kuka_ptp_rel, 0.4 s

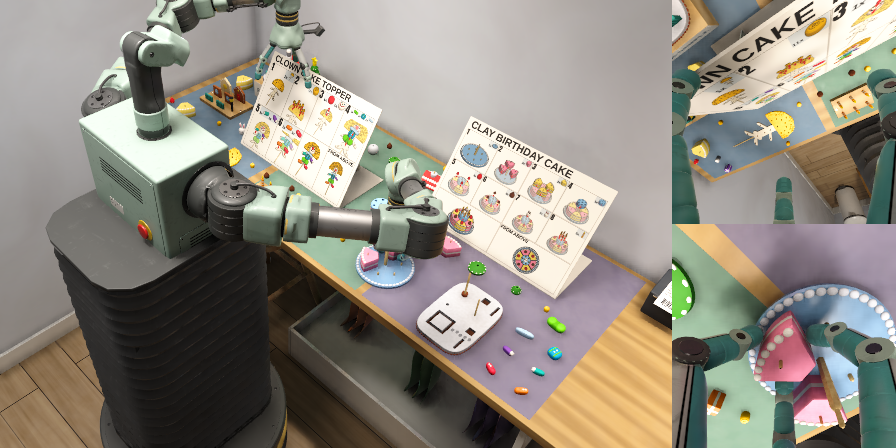R joints 86 53 -104 104 -123 88 12, 475 -303 810, 1 -1 -100, -97 -25 0, 43, tips 0 -29 146, 26 15 147, -25 15 146. L joints 107 31 -93 75 -120 123 -88, 577 206 1061, 0 0 -100, 0 -100 0, 142, tips 0 82 147, 71 -41 147, -71 -41 147. Torso joints 330. Base. Camera -529 -994 2018, 54 49 -68, 69 -72 4

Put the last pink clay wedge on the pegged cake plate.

R: GRIP(54.1)
R: SET_thumb({thumb_x 0.0, thumb_y -3.5, thumb_z 0.0})
R: SET_index({index_x 2.6, index_y 1.3, index_z 0.0})
R: SET_middle({middle_x -2.6, middle_y 1.5, middle_z -0.1})
